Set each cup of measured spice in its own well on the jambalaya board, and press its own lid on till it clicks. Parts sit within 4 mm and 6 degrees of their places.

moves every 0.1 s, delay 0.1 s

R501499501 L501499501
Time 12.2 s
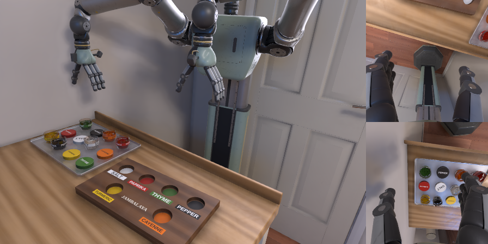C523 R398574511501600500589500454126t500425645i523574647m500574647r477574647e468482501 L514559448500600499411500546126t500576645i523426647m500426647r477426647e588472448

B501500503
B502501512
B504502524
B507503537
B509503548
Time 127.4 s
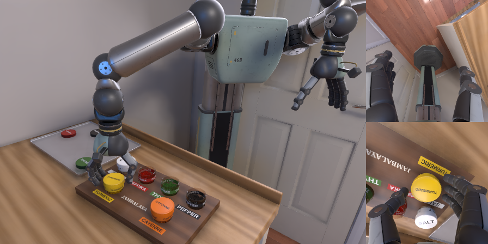C523 R455611398499600500400499505075t500451645i523544646m500544646r477543646e514502426 L604559428500600499403500476126t500576645i523426647m500426647r477426647e660472477

R501484501r500501500
R501481503t500503500
R497480511
R491482522e499488503
R485489535e495491502
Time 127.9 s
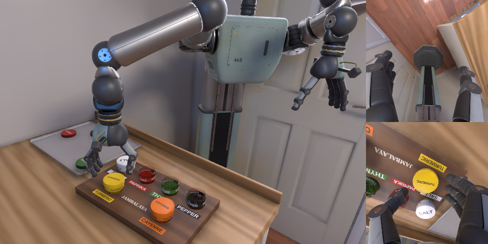C523 R453602403499600500400499505073t500454645i523545646m500544646r477544646e515496428 L604559428500600499403500476126t500576645i523426647m500426647r477426647e660472477

R479495546e491497500
R478499549e488501499
R477500549e485504498
R477500550e481505498
R479500550e478503499
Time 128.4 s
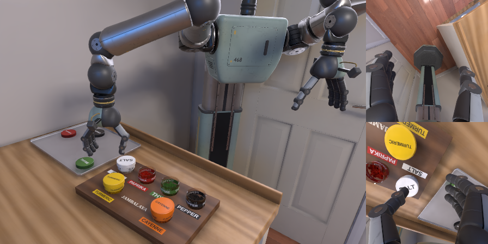C523 R441601428499600500400499505073t500454645i523545646m500544646r477544646e507496428 L604559428500600499403500476126t500576645i523426647m500426647r477426647e660472477

R479501550e475504500
R478501550e471505501
R478501550e467506503
R478500550e466506504
R478500550e464507506
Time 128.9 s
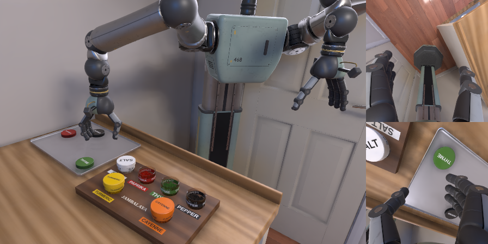C523 R430602452499600500400499505073t500454645i523545646m500544646r477544646e490498429 L604559428500600499403500476126t500576645i523426647m500426647r477426647e660472477

R478501549e461508509
R478502550e459508512
R478503550e458509515
R479507548e459510517
R480512545
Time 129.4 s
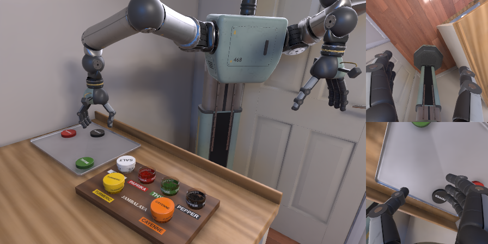C523 R418603478499600500400499505073t500454645i523545646m500544646r477544646e467503437 L604559428500600499403500476126t500576645i523426647m500426647r477426647e660472477

R484515538
R488515530
R492511520
R495508514
R498504508
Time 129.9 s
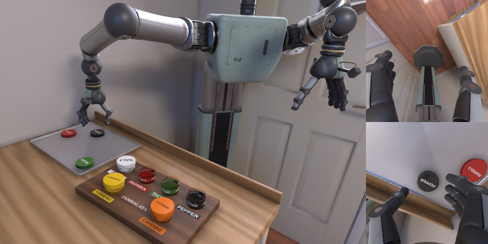C523 R411611494500600500400500505073t500454645i523545646m500544646r477544646e453508445 L604559428500600499403500476126t500576645i523426647m500426647r477426647e660472477

hold
hold
hold
R500506500
R501513500
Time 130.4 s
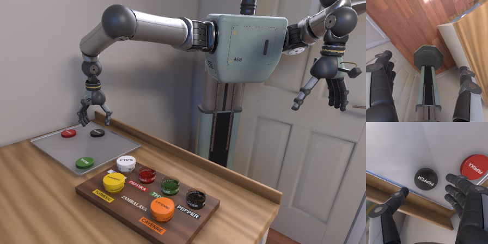C523 R410614495499600500400499505073t500454645i523545646m500544646r477544646e453509446 L604559428500600499403500476126t500576645i523426647m500426647r477426647e660472477

R501517501
R501517501
R501513501500500501500
R501509501
R501506501
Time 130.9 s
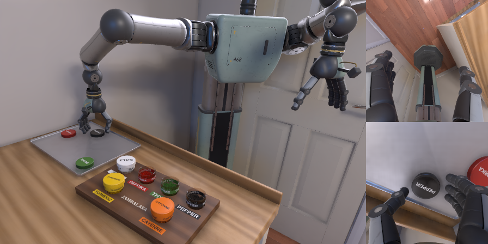C523 R410621495499600500400499505073t500454645i523545646m500544646r477544646e451512447 L604559428500600499403500476126t500576645i523426647m500426647r477426647e660472477

R501504501
R501502501
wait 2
Rt500504500i500496500m500496500r500496500
Rt500505500i500495500m500495500r500495500
Ri500495500m500495500r500495500
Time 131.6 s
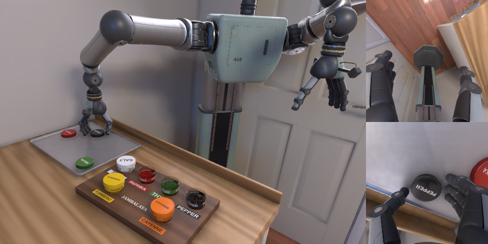C523 R411622495499600500400499505071t500454644i523543646m500543646r477543646e451512447 L604559428500600499403500476126t500576645i523426647m500426647r477426647e660472477

Rt500505500i500495500m500495500r500495500
Rt500505500i500495500m500495500r500495500
Rt500505500i500495500m500495500r500495500
Rt500505500i500495500m500495500r500495500
Rt500505500i500495500m500495500r500495500
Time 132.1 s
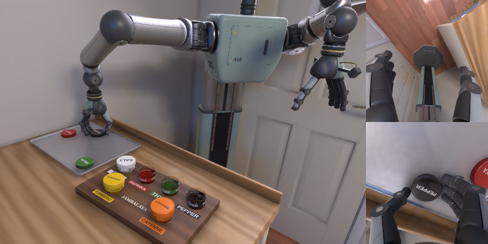C523 R411622495499600500400499505059t500459644i523536647m500536646r477536646e451512447 L604559428500600499403500476126t500576645i523426647m500426647r477426647e660472477

Rt500505500i500495500m500495500r500495500
Rt500500501i500495500m500501500r500495500
Ri500495500m500501500r500495500
Ri500495500r500495500
Ri500495500r500495500
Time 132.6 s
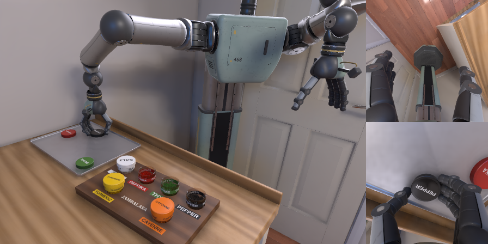C523 R411622495499600500400499505058t500459645i523529647m500536647r477529647e451512447 L604559428500600499403500476126t500576645i523426647m500426647r477426647e660472477

Ri500495500r500495500
Ri500499500r500495500
Ri500501500r500495500
Rt500504500i500498500m500498500r500499500
Rt500509499i500494499m500496500r500498499
Rt500514498i500492498m500493499r500495498
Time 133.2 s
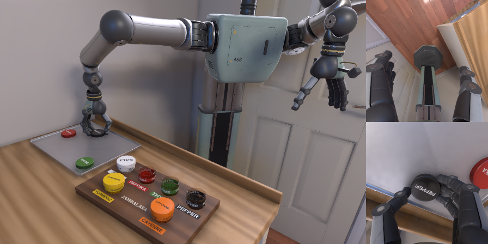C523 R411622495499600500400499505057t500460645i523527647m500534647r477525647e451512447 L604559428500600499403500476126t500576645i523426647m500426647r477426647e660472477

Rt500515497r500494498
Rm500493499r500493499e499495502
Ri500493499r500493499e496487506
Rt500514498e495482508
Rr500493498e496483507
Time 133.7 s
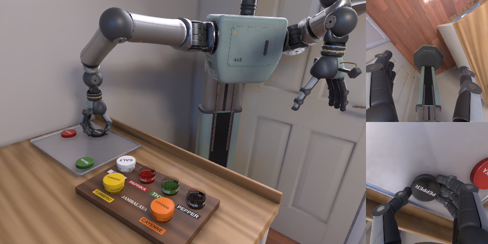C523 R411622495499600500400499505054t500461645i523526647m500533646r477524647e449507449 L604559428500600499403500476126t500576645i523426647m500426647r477426647e660472477

Re495484509
Re494483511
R501496502
R501487502e504488500
R502474500e510485495
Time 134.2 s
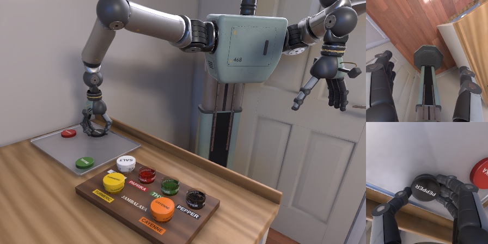C523 R411621496499600500400499505054t500461645i523526647m500534647r477524646e448500453 L604559428500600499403500476126t500576645i523426647m500426647r477426647e660472477

R504462498e517482490
R513461490e525480486
R525467479
R534478471
R539489467
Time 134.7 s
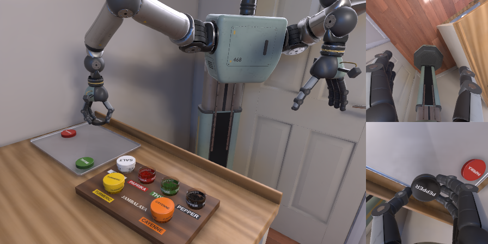C523 R418604488498600500400498505054t500461645i523526647m500534647r477524646e464489444 L604559428500600499403500476126t500576645i523426647m500426647r477426647e660472477

R540496465
R541498464
R541498465e551489486
R541497465e551488491
R541496464
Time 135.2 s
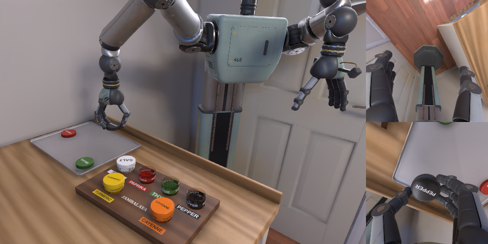C523 R439602469498600500400498505054t500461645i523526647m500534647r477524646e491483435 L604559428500600499403500476126t500576645i523426647m500426647r477426647e660472477

R542497464
R541497464
R541497463499500499500
R541497464e549495507
R541497465e547495510
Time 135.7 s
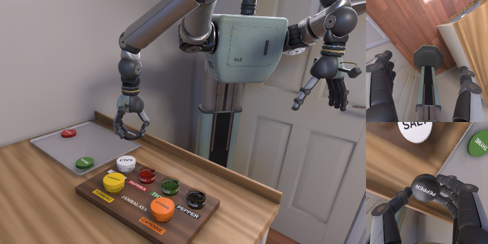C523 R461601448499600500400499505054t500461645i523526647m500534647r477524646e520480435 L604559428500600499403500476126t500576645i523426647m500426647r477426647e660472477

R541497464e545496512
R541497463e542498513
R542497464e537499514
R541497464e532500514
R540497464e525499513
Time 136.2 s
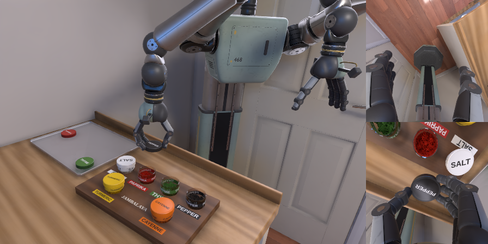C523 R484600428499600500400499505054t500461645i523526647m500534647r477524646e542479442 L604559428500600499403500476126t500576645i523426647m500426647r477426647e660472477

R540497465e518496512
R540497465e515497510
R540497465e513499508
R536497468e506498505
R531497472e500497502
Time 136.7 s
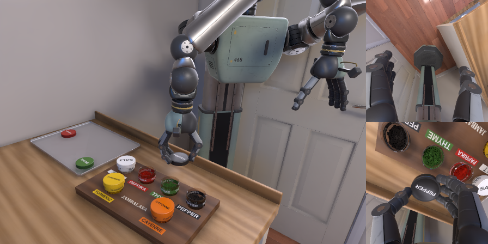C523 R507599406498600500400498505054t500461645i523526647m500534647r477524646e550477447 L604559428500600499403500476126t500576645i523426647m500426647r477426647e660472477

R523498480e497498500
R516498486e498500499
R509499492e499501498
R504499498
hold
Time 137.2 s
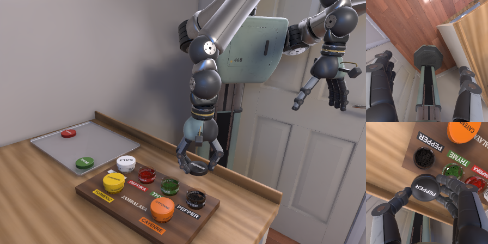C523 R515598399498600500400498505054t500461645i523526647m500534647r477524646e549476448 L604559428500600499403500476126t500576645i523426647m500426647r477426647e660472477

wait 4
R499499501
hold
hold
Ri500492498
hold
R500500500
R499501492
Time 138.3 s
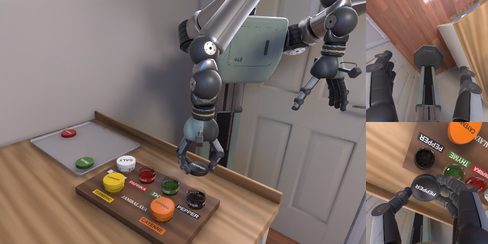C523 R515598399499600500400499505054t500461645i523526647m500534647r477524646e549477447 L604559428500600499403500476126t500576645i523426647m500426647r477426647e660472477

R498503483
R497507475
R497511473
R498516481
R499518493
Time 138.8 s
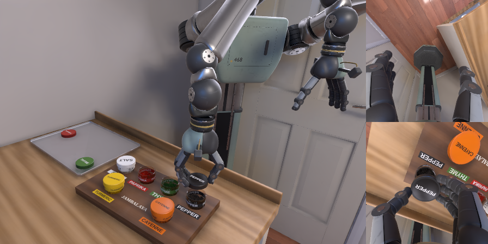C523 R513605387499600501400499505054t500461645i523526647m500534647r477524646e543483440 L604559428500600499403500476126t500576645i523426647m500426647r477426647e660472477

R500514500
R500510502
R500507501e503512496
R500507501e505513497
R500506501
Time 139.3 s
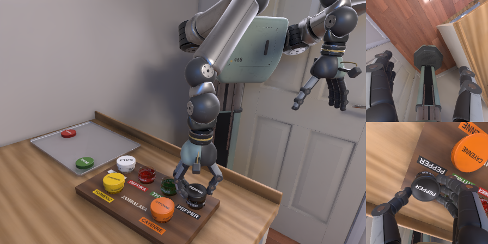C523 R513610387499600500400499504054t500461645i523526647m500534647r477524646e544489438 L604559428500600499403500476126t500576645i523426647m500426647r477426647e660472477

R500504501
hold
R500500502
hold
hold
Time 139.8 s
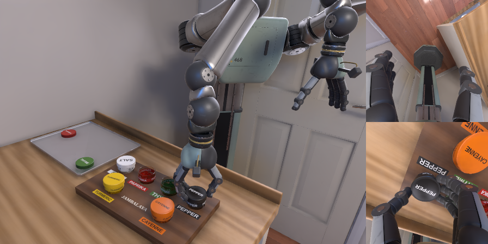C523 R513611387499600500400499505054t500461645i523526647m500533647r477524646e545490438 L604559428500600499403500476126t500576645i523426647m500426647r477426647e660472477

hold
R499504501t500516498i500491498m500492499r500492498
R499508501t500523496i500488497m500488498r500489497
R500510501t500524495i500487496
R499512502r500489497
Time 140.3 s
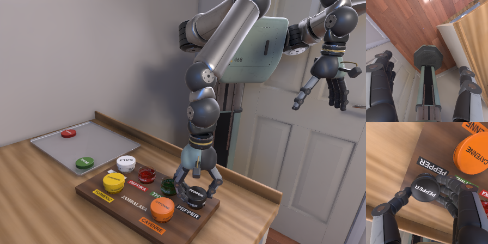C523 R513612387498600499400499505054t500461645i523525646m500533646r477523646e545491437 L605559429500600499403500476126t500576645i523426647m500426647r477426647e660472477

Ri500488497
R499510502
R500506502
R500501502
R499501502
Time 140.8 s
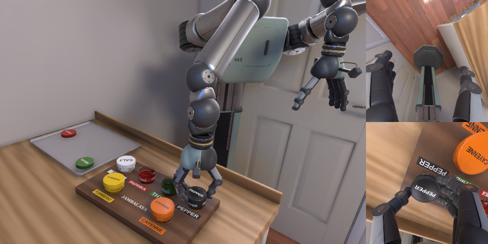C523 R513612387498600500400498505054t500461645i523525646m500533646r477523646e545491437 L605559428500600499403500476126t500576645i523426647m500426647r477426647e660472477

hold
hold
hold
R499501502t500518497i500491498m500492499r500492498
R500500502t500506499i500497499m500497499r500497499
Rt500499500i500501500m500501500r500501500
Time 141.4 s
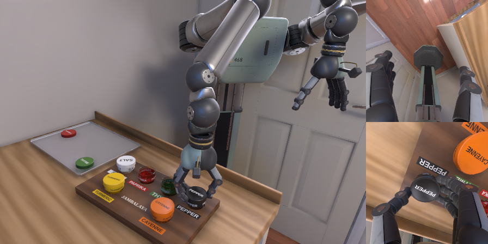C523 R513612387499600500400499505054t500461645i523525646m500533646r477523646e545491438 L604559428500600499403500476126t500576645i523426647m500426647r477426647e660472477

hold
Ri500501500m500501500r500501500
Rt500499500i500501500m500501500r500501500
R500499501t500498500i500503500m500503500r500503500
Rt500493500i500510500m500506500r500510500
R499498501t500489500i500518500m500510500r500517500
R499497501t500492500m500508500r500517500
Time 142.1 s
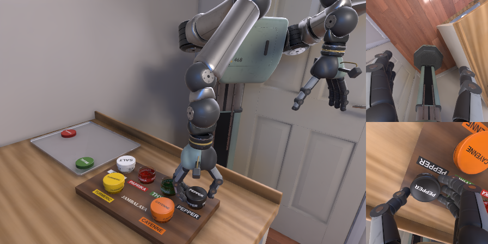C523 R513612387499600500400499505071t500452645i523538646m500541646r477536646e545491438 L604559428500600499403500476126t500576645i523426647m500426647r477426647e660472477

R500493501t500496500i500510500
R501490501t500501500r500506500
R501485501t500502500
R498482503500501500500t500503500
R490480507500507500500t500503500
